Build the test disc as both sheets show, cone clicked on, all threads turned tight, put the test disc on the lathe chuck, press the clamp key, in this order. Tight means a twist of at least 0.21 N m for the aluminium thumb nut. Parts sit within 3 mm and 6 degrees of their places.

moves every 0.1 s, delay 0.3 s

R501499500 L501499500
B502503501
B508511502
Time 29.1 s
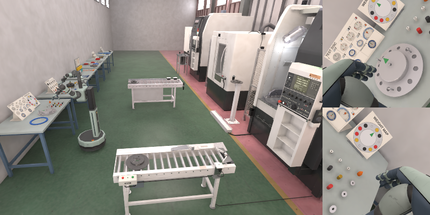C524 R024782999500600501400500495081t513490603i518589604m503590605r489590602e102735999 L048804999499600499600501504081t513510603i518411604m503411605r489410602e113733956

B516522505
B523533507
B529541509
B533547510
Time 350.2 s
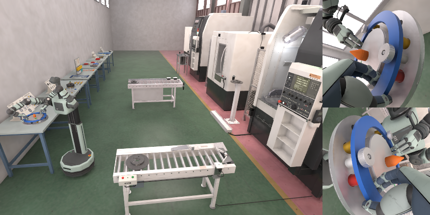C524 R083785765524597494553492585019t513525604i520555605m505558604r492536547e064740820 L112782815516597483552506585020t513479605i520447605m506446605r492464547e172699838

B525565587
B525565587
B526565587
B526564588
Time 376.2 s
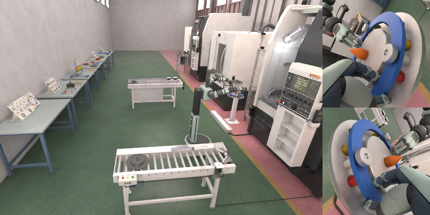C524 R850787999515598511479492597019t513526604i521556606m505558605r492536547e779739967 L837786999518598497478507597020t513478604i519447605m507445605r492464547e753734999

B510501499
B509501500
B508501500
B507501500
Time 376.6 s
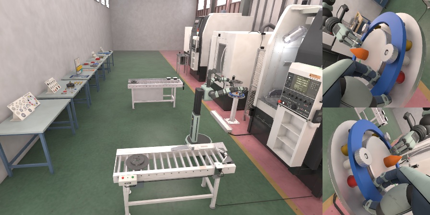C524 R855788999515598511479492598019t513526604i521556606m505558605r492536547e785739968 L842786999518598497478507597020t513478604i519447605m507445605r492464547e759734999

Ri498487495 B506500500
Li500508497m498513495 B505500500
B504500500
Rt503531485i498486495m499487495
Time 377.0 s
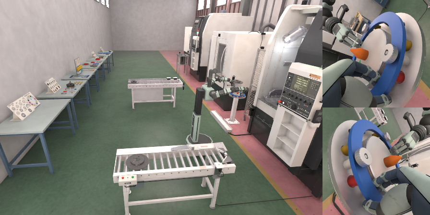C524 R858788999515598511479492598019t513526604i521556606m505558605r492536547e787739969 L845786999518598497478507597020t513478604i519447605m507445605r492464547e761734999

B501500500
hold
B502501500
B503501500
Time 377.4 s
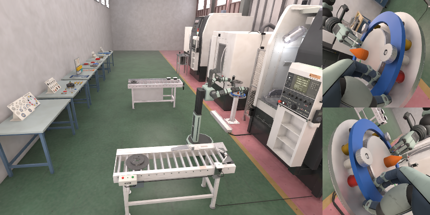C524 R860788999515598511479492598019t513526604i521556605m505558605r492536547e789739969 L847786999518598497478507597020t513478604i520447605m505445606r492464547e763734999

B504500500
B505500500
B507501500
B508501500
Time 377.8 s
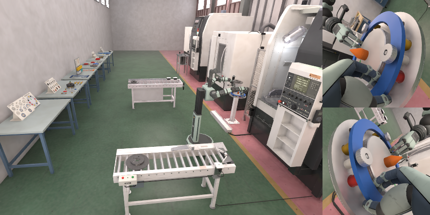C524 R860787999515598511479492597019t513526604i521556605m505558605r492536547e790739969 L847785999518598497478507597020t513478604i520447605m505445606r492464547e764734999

B509501500
B509501500
B509501500
B510501500
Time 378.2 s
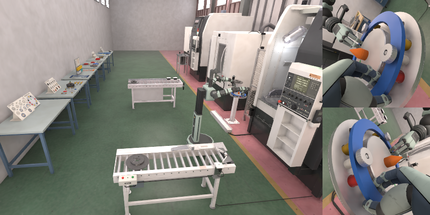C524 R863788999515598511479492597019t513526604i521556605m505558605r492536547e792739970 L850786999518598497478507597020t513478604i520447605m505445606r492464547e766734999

B511501500
B510501500
B510501500
B510501500
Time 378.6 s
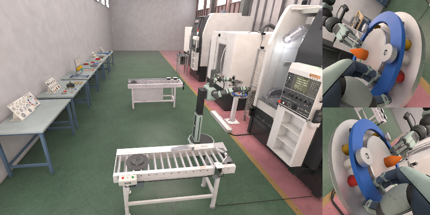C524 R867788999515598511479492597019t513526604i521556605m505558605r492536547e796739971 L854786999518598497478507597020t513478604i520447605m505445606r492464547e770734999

B509501500
B508500500
B508500500
B507501500
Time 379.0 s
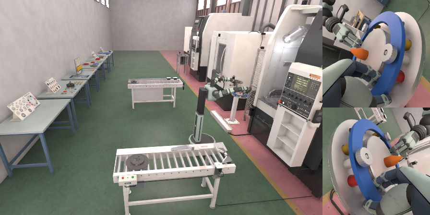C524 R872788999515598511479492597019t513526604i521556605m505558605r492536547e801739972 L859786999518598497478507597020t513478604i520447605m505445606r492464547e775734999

B505501499
Rt503531484i497485495 L495494499 B504500499
B503500500
hold
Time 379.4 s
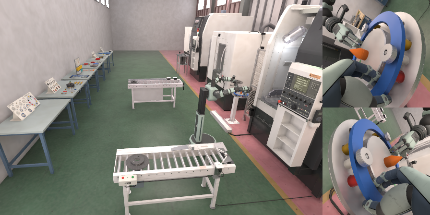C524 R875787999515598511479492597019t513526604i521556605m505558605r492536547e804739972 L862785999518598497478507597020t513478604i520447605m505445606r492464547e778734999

B501500500
B502500500
B504501500
B506501500
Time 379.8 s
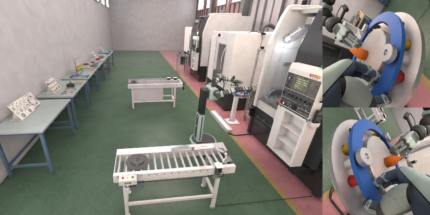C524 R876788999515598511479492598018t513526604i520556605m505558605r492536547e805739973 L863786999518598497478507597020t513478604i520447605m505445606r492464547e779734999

B507501500
B508501500
B510501500
B510501500
